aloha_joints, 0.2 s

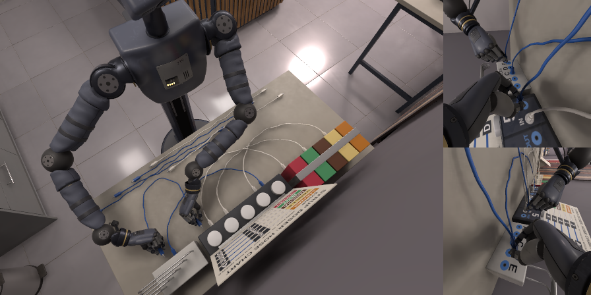R joints 37 64 -56 73 -38 41 27, 600 -391 934, 79 8 -61, -10 99 0, 3, tips 16 35 124, 15 61 125, 7 45 63, -10 43 56, -22 41 51. L joints 55 -5 -88 70 2 -43 1, 583 -208 933, 79 9 -61, -11 99 0, 3, tips 16 -34 124, 16 -60 126, 7 -45 65, -10 -42 58, -22 -41 52. Torso joints 798. Base. Camera 718 -151 1937, -34 18 -92, 52 85 -2
[0.965, -0.093, -1.534, 1.214, 0.034, -0.749, 0.026, 0.04, 0.016, -0.034, 0.124, 0.016, -0.060, 0.126, 0.007, -0.045, 0.065, -0.010, -0.042, 0.058, -0.022, -0.041, 0.052, 0.649, 1.113, -0.973, 1.266, -0.658, 0.717, 0.467, 0.04, 0.016, 0.035, 0.124, 0.015, 0.061, 0.125, 0.007, 0.045, 0.063, -0.010, 0.043, 0.056, -0.022, 0.041, 0.051, 0.798, 0.000, 0.000, 0.000]

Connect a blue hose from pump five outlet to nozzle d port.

[0.959, -0.104, -1.533, 1.148, 0.052, -0.687, 0.020, 0.00, 0.016, -0.042, 0.122, 0.017, -0.052, 0.123, 0.007, -0.045, 0.064, -0.010, -0.043, 0.058, -0.022, -0.042, 0.051, 0.684, 1.060, -0.998, 1.185, -0.688, 0.753, 0.481, 0.00, 0.016, 0.042, 0.122, 0.016, 0.054, 0.123, 0.007, 0.045, 0.063, -0.010, 0.043, 0.055, -0.022, 0.041, 0.051, 0.798, 0.000, 0.000, 0.000]
